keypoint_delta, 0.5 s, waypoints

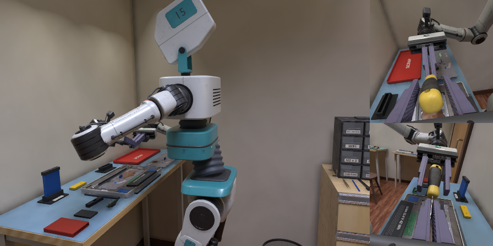R -271 290 1303, -30 26 -92, -95 0 31, 5. L -285 267 1257, 29 41 86, 95 0 -32, 52. Base. Camera 449, 0 14 99, 100 2 0

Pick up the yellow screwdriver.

R500500500495498502504498499 L500500500471500509527500491 B500500500
